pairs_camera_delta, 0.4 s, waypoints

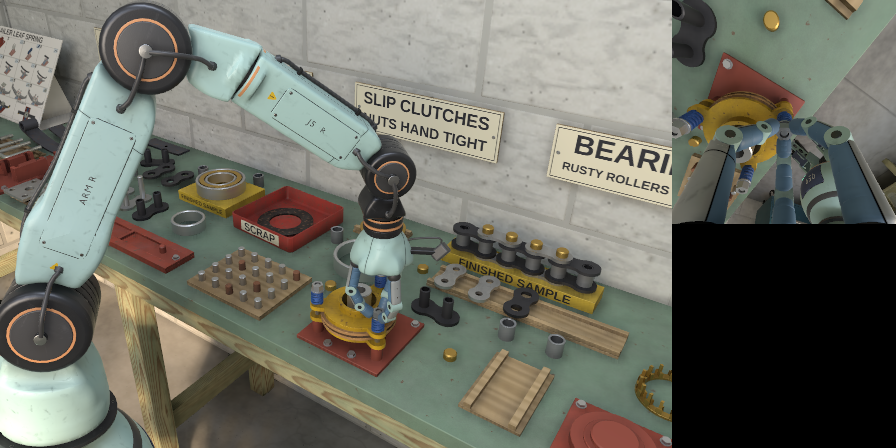R 69 138 972, 0 87 49, -57 40 -72, 13, tips 0 -14 146, 12 8 146, -13 7 147. Base. Camera 707, 0 -87 -49

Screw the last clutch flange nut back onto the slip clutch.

position x=+0 y=+0 z=+0 rotation rx=+0.2 ry=-34.7 rz=-19.6 grip=+15 thumb thumb_x=+0 thumb_y=-7 thumb_z=+0 index index_x=+7 index_y=+4 index_z=+0 middle middle_x=-7 middle_y=+4 middle_z=-1
